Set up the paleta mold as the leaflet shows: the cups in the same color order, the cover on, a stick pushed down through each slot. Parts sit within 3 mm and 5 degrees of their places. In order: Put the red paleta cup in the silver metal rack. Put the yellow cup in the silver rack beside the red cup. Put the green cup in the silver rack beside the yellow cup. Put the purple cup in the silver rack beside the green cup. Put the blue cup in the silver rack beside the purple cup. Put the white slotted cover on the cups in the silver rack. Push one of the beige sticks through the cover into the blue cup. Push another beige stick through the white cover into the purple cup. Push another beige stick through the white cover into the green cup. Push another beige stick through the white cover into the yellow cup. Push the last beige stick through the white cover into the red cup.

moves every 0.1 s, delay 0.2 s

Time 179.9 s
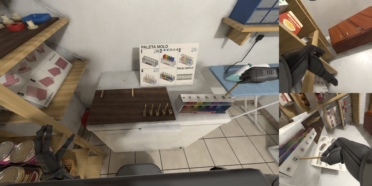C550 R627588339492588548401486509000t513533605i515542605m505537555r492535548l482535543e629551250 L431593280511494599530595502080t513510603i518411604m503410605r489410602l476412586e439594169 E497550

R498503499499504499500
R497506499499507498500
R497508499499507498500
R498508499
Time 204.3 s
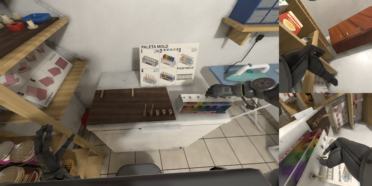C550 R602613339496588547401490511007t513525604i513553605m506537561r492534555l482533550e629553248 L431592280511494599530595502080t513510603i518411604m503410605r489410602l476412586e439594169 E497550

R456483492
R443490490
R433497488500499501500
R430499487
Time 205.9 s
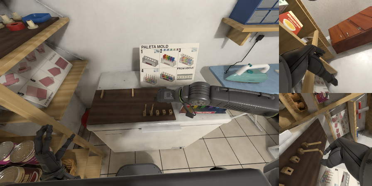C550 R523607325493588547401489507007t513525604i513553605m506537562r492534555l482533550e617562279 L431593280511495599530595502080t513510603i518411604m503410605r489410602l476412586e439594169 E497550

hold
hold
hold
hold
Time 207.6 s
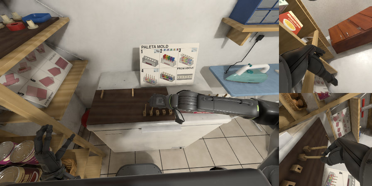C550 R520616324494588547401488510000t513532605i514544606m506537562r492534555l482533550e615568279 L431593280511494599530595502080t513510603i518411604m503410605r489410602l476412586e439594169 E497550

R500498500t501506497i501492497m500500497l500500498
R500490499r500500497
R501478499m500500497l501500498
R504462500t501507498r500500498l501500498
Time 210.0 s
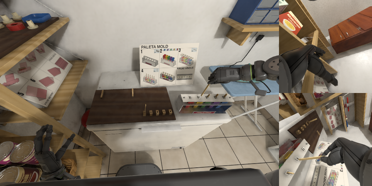C550 R590588339495588548402487512000t513533604i515543605m506538554r491535548l482535544e629551245 L431593280511494599530595502080t513510603i518411604m503410605r489410602l476412586e439594169 E497550

hold
hold
R498499500
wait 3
R499503500501497503500
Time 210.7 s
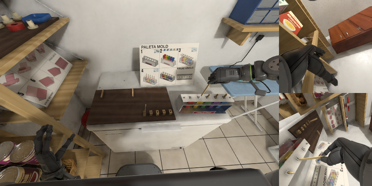C550 R590588339495588548402488513000t513533604i515543605m506538554r491535548l482535544e629551246 L431593280511494599530595502080t513510603i518411604m503410605r489410602l476412586e439594169 E497550

R499506500501495505500
R499508500501495505500
R499509500
R499509500
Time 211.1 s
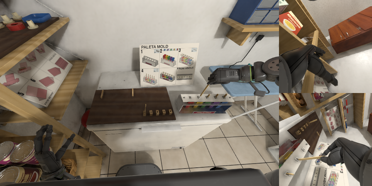C550 R590590339489587548402483508000t513533604i515543605m506538554r491535548l482535544e629551246 L431593280511494599530595502080t513510603i518411604m503410605r489410602l476412586e439594169 E497550

R499508500
Rt502506498
hold
R499500499
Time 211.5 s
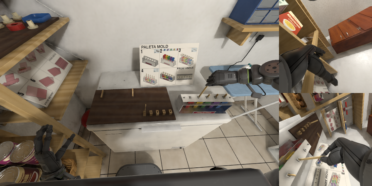C550 R590593339488587548402483507000t513533604i515543605m506538554r491535548l482535544e629551247 L431593280511494599530595502080t513510603i518411604m503410605r489410602l476412586e439594169 E497550

hold
hold
R499508499
R499518500500499500500
R499530500500498500500
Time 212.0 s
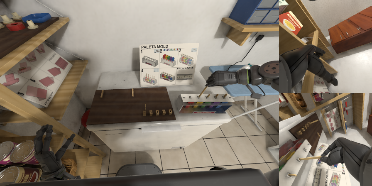C550 R590593339488587548402483507000t514533604i515543605m506538554r491535548l482535544e629551247 L431593280511494599530595502080t513510603i518411604m503410605r489410602l476412586e439594169 E497550

R499537500500497500500
R499539499500497499500
R499536499500497499500
R499528499
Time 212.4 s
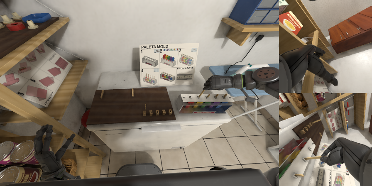C550 R589603339487587548402482505000t514533604i515543605m506538554r491535548l482535544e629553249 L431593280511494599530595502080t513510603i518411604m503410605r489410602l476412586e439594169 E497550

R499520499
R499511499
Rt501505498i500495498
R499501499t500502500i500498500
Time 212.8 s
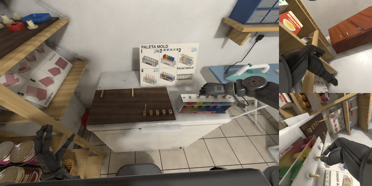C550 R590614339486587547402483503000t514533604i515543605m506538554r491535548l482535544e629555251 L431593280511495599530595502080t513510603i518411604m503410605r489410602l476412586e439594169 E497550

R499501500t500499500i500501500
R499502500t501498500
Ri500502500
R499501500t500498500i500503500
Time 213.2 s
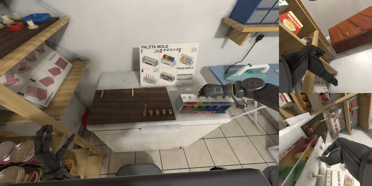C550 R590614339486587547401483503000t513531604i514545606m506538554r491535548l482535544e628555251 L431593280511494599530595502080t513510603i518411604m503410605r489410602l476412586e439594169 E497550

Rt500494500i500507500m500500501r500500501l500500501
R499500499t499495501i499507500m500499504l500499503
R499500499t499497500m500498504r500498503
Rm500500503r500499505l500500502
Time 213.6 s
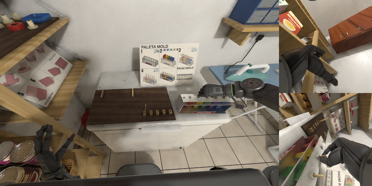C550 R590615339486587547401483503005t513527604i514551605m506537555r491535549l482535545e628555251 L431593280511494599530595502080t513510603i518411604m503410605r489410602l476412586e439594169 E497550

Ri499501500m500500502l501499503
Rr500500503
R499498500m500500502r500500502l501499502
R499490500l500500501
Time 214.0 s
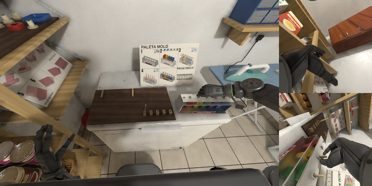C550 R590615339486587547401483503006t513526604i513553606m506537559r492534554l482533548e628555251 L431593280511494599530595502080t513510603i518411604m503410605r489410602l476412586e439594169 E497550

R497480499m499500502l500500501
R488475497
R476476495m500500502
R458483491
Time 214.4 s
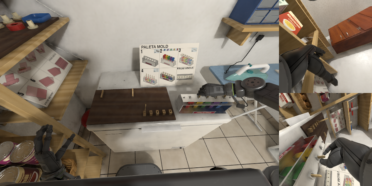C550 R589610339487587548401483503006t513526604i513553606m505537561r492534555l482533550e629554250 L431593280511494599530595502080t513510603i518411604m503410605r489410602l476412586e439594169 E497550

R444489489m500500501
R434496487500500499500
R431499486500501499500
R430501486
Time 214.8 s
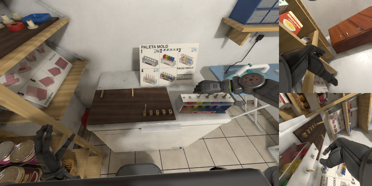C550 R575606336487587547401484503006t513526604i513553606m505536562r492534555l482533550e629554250 L431593280511494599530595502080t513510603i518411604m503410605r489410602l476412586e439594169 E497550

R430501486500501500500
R430501486500501500500e490509534
R430501486e485509541
R431501486500501499500
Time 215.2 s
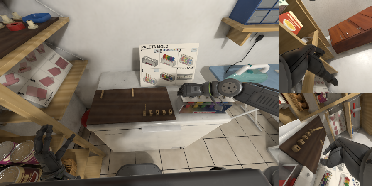C550 R552606332489587547401485504006t513526604i513553606m505536562r492534555l482533550e627557259 L431593280511494599530595502080t513510603i518411604m503410605r489410602l476412586e439594169 E497550

R431502486
R433502486500501499500
R436501487
R446500489500501500500
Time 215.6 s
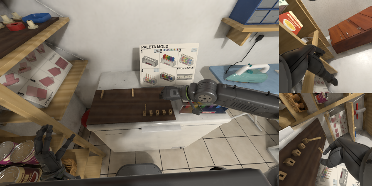C550 R528607327491588547401487505006t513526604i513553606m505536562r492534555l482533550e619562276 L431593280511494599530595502080t513510603i518411604m503410605r489410602l476412586e439594169 E497550

R459500491
R476500494
hold
hold
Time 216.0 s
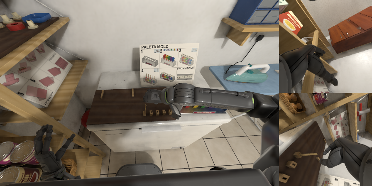C550 R510607324492588547401487506006t513526604i513553606m505536562r492534555l482533550e609569287 L431593280511495599530595502080t513510603i518411604m503410605r489410602l476412586e440594169 E497550

hold
hold
hold
R500500499
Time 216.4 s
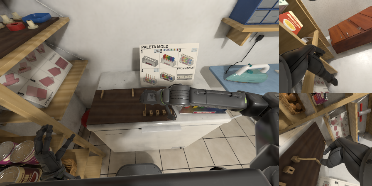C550 R509608323491588547401487506006t513526604i513553606m505536562r492534555l482533550e608569288 L431593280511494599530595502080t513510603i518411604m503410605r489410602l476412586e439594169 E497550

R501501499
hold
hold
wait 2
R501507500500502500500
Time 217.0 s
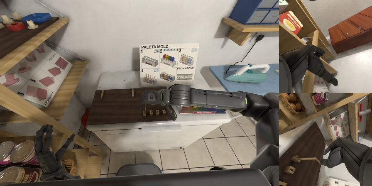C550 R509608323491588547401487506006t513526604i513553606m505536562r492534555l482533550e609569287 L431593280511494599530595502080t513510603i518411604m503410605r489410602l476412586e439594169 E497550

R503514500500504500500
R503520500
R502519499t500501501i500497500
R500514499t500503501i501494500
R500508499t500504500i501494500
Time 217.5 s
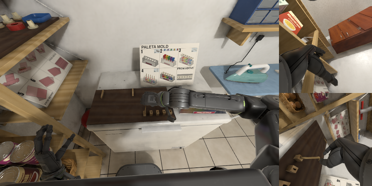C550 R510613324493588547401487510006t513526604i513553606m505536562r492534555l482533550e609573286 L431593280511494599530595502080t513510603i518411604m503410605r489410602l476412586e439594169 E497550

Rt500506500i501494500
R500501499t500506500i501494500
Rt500505500
Ri500497499
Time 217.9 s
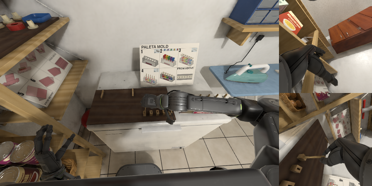C550 R510616323493588547401487510000t513531605i514546606m505536562r492534555l482533550e609574286 L431593280511494599530595502080t513510603i518411604m503410605r489410602l476412586e439594169 E497550

Rt501506498i501494498m500500499r500500499l500500499
Rt501509496i501492497m500500497r500500497l500500498
Ri501494497
R500498500t501509497m500500497l501500498
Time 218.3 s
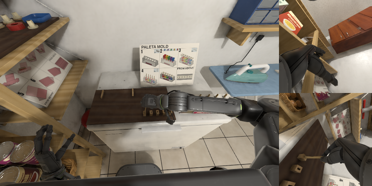C550 R510616323493588547401487510000t512532605i514542605m505537562r492534555l482533549e609574286 L431593280511494599530595502080t513510603i518411604m503410605r489410602l476412586e439594169 E497550

R500491499i500496498m500500497r500500498l501501498
R501481500
R504468500m500500497r500500498l500500498e505479503
R511460502
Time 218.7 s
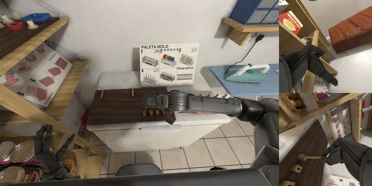C550 R510614323493588547401487510000t512531605i514541605m505537558r492534552l482534547e609573286 L431593280511494599530595502080t513510603i518411604m503410605r489410602l476412586e439594169 E497550

R525458505r500501498l500500498
R539462508m500501499
R551469512500501500500
R557475513
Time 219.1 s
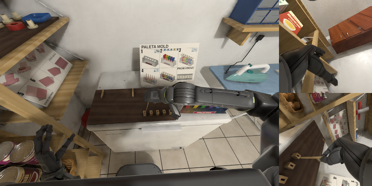C550 R517600325493588548401487510000t512531605i514541605m505537555r492534549l482534544e615562282 L431593280511494599530595502080t513510603i518411604m503410605r489410602l476412586e439594169 E497550

R560481514t502510497i501497499r500501499l500501499
R561484514
R561486514500501500500
R561487514
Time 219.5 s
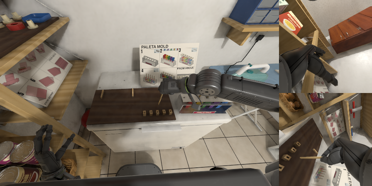C550 R534593329493588547401487510000t512532605i514542605m505538555r492535548l482534544e624555267 L431592280511494599530595502080t513510603i518411604m503410605r489410602l476412586e439594169 E497550

R561488514
R561490514
R560492514
R556494513500501499500
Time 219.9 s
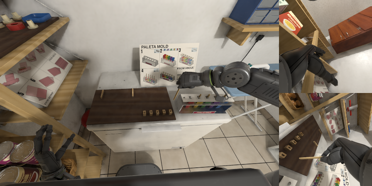C550 R556589334493588547402487511000t512532605i515542605m505538555r492536548l482535543e628552254 L431592280511494599530595502080t513510603i518411604m503410605r489410602l476412586e439594169 E497550

R546499511
R533503507
R518504504
hold
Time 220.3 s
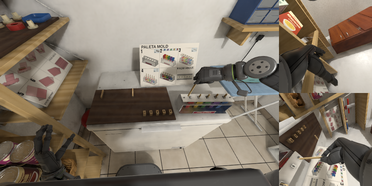C550 R574587338494588548402487511000t512532605i515542605m505538555r492536548l482535543e629551249 L431592280511494599530595502080t513510603i518411604m503410605r489410602l476412586e439594169 E497550

hold
hold
hold
hold
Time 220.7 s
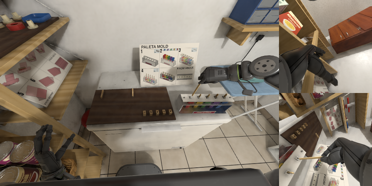C550 R578588339494588547402487512000t512532605i515542605m505538555r492536548l482535543e629551249 L431592280511494599530595502080t513510603i518411604m503410605r489410602l476412586e439594169 E497550

Rt503509497
R498499500
hold
hold
hold
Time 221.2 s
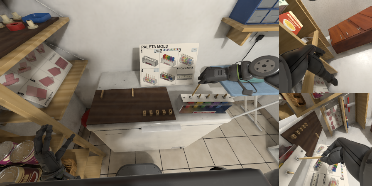C550 R577588339494588547402487512000t513533605i515543605m505538555r492536548l482535543e629551249 L431592280511494599530595502080t513510603i518411604m503410605r489410602l476412586e439594169 E497550

R498503500500503500500
R497507500501505500500
R497509500501505501500
R498509499
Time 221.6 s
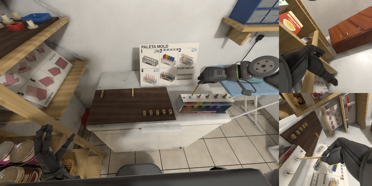C550 R577589339496588548402487514000t513533605i515543605m505538555r492536548l482535543e629551249 L431592280511494599530595502080t513510603i518411604m503410605r489410602l476412586e439594169 E497550

R498508499
R499507499
R499505500
hold
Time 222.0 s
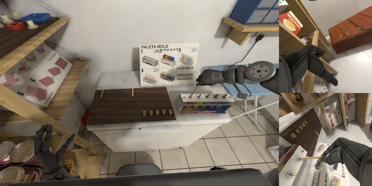C550 R577592339496587548402486517000t513533605i515543605m505538555r492536548l482535543e629552248 L431592280511494599530595502080t513510603i518411604m503410605r489410602l476412586e439594169 E497550

hold
hold
R499509499
R499519499500499499500
R499530499500498499500
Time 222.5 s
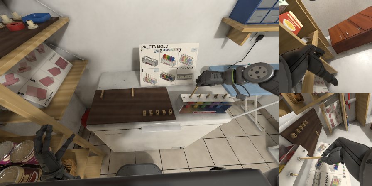C550 R577593339496587549402486517000t513533605i515543605m505538555r492536548l482535543e629552248 L431592280511494599530595502080t513510603i518411604m503410605r489410602l476412586e439594169 E497550

R500535500500497500500
R500538500500497500500
R500536500500497500500
R499529499
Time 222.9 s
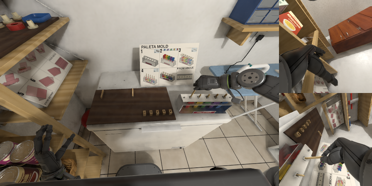C550 R577605339495588548402486514000t513533605i515543605m505538555r492536548l482535543e629554250 L431592280511494599530595502080t513510603i518411604m503410605r489410602l476412586e439594169 E497550

R499520499
R499511499
Rt502507498i500496499
R499502500t501502499i500499499
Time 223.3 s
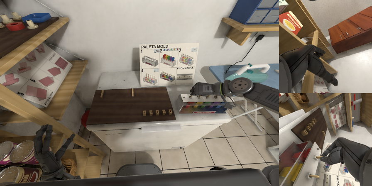C550 R577613339494587548402486512000t513533605i515543605m505538555r492536548l482535543e628555252 L431592280511495599530595502080t513510603i518411604m503410605r489410602l476412586e439594169 E497550

Rt500499500i500501500
R499502500t500498500
Rt500498500i500501500
R499501500t500498500i500502501
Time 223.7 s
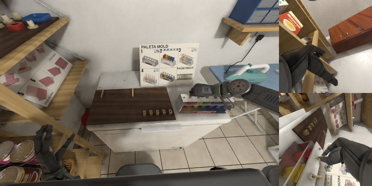C550 R577614339494587548402487512000t513532605i514544606m505538555r492536548l482535543e628556252 L431592280511494599530595502080t513510603i518411604m503410605r489410602l476412586e439594169 E497550

R499501499t500495500i499507500m500500501r500500501l500500501
Rt500494500i499508500m500499504l500499503
Rt500497500m500499506r500497503
Rt500499500m500499504r500497504l501498503
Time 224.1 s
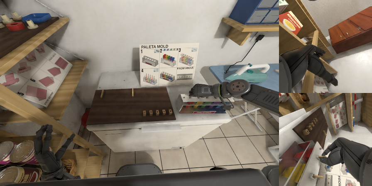C550 R577614339494587548402487512004t513527605i514550606m505537556r492535549l482534545e628556252 L431592280511494599530595502080t513510603i518411604m503410605r489410602l476412586e439594169 E497550

Rm500499503l501499503
Rm500500502l501499502
R499498500i499500499r500500501
R499490500r500500501l500500501
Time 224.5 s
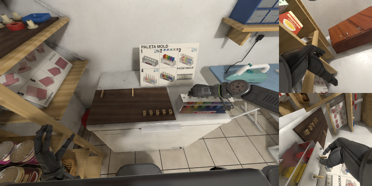C550 R577614339494587548402487512006t513526605i513553606m505536561r492532553l482532548e628556252 L431592280511494599530595502080t513510603i518411604m503410605r489410602l476412586e439594169 E497550

R499480499t500498500i499502500l500500501
R497466496t500493500i500507500r500501501
R494455491t500488500i500512500l500500501
R489451482r500501501
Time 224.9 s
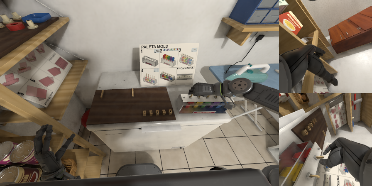C550 R577609339494587548402487512010t513523605i513555605m505536562r492533554l482532549e629554251 L431592280511494599530595502080t513510603i518411604m503410605r489410602l476412586e439594169 E497550

R485454474
R484466472
R486477476r500500501
R490489485
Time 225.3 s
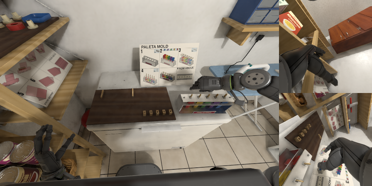C550 R573593332495587548402487512025t512514605i513565605m505536562r492534555l482532550e630550244 L431592280511494599530595502080t513510603i518411604m503410605r489410602l476412586e439594169 E497550

R495495493
hold
hold
hold
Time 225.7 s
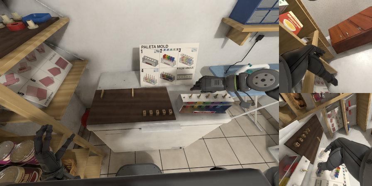C550 R571591328494587548402487512025t512513605i513565605m505536562r492533556l482532550e630549241 L431592280511494599530595502080t513510603i518411604m503410605r489410602l476412586e439594169 E497550

hold
hold
hold
hold
